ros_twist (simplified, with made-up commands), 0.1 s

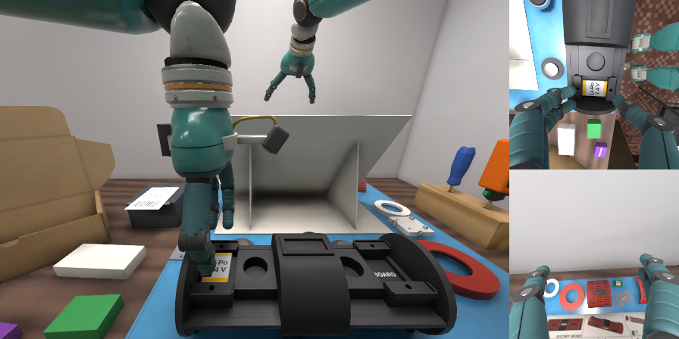R 791 -230 1124, 70 -11 -70, -16 -99 0, 126, tips 0 -75 146, 12 74 147, -12 74 147. L 378 5 938, -1 -1 -100, -99 16 1, 53, tips 0 36 146, 12 -35 146, -12 -34 147. Base. Head -9 19. Camera 200 -15 1082, 93 -15 -32, -16 -99 0

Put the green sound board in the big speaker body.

right_twist: {linear: {x: 0.000, y: 0.000, z: 0.000}, angular: {x: 0.00, y: 0.00, z: 0.00}}
right_gripper: {position: 0.126}
right_thumb: {thumb_x: 0.000, thumb_y: 0.000, thumb_z: 0.000}
right_index: {index_x: 0.000, index_y: 0.000, index_z: 0.000}
right_middle: {middle_x: 0.000, middle_y: 0.000, middle_z: 0.000}
left_twist: {linear: {x: -0.010, y: 0.142, z: 0.080}, angular: {x: 0.00, y: 0.00, z: 0.00}}
left_gripper: {position: 0.053}
left_thumb: {thumb_x: 0.000, thumb_y: 0.000, thumb_z: 0.000}
left_index: {index_x: 0.000, index_y: 0.000, index_z: 0.000}
left_middle: {middle_x: 0.000, middle_y: 0.000, middle_z: 0.000}
cmd_vel: {linear: {x: 0.000, y: 0.000}, angular: {z: 0.00}}
head: {pan: 0.00, tilt: 0.00}
